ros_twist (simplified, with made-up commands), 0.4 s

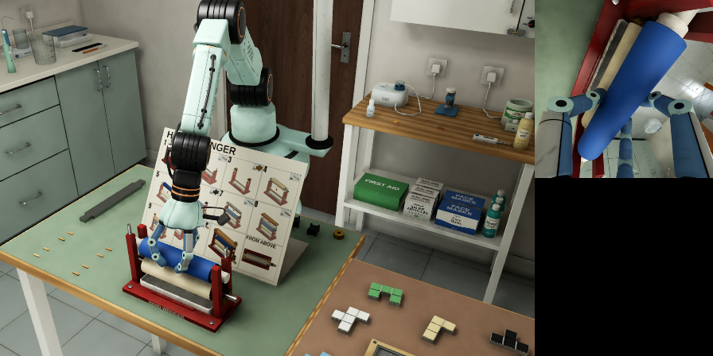R 596 168 109, 31 -1 -95, 95 0 31, 44, tips 0 -35 146, 21 17 144, -21 17 145. Base. Camera 1256 749 816, -76 -41 -50, -48 88 1

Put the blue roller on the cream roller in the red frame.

twist: {linear: {x: 0.001, y: -0.001, z: -0.015}, angular: {x: 0.00, y: 0.00, z: 0.00}}
gripper: {position: 0.029}
thumb: {thumb_x: 0.000, thumb_y: -0.012, thumb_z: 0.005}
index: {index_x: 0.014, index_y: 0.010, index_z: 0.006}
middle: {middle_x: -0.014, middle_y: 0.008, middle_z: 0.006}
cmd_vel: {linear: {x: 0.000, y: 0.000}, angular: {z: 0.000}}
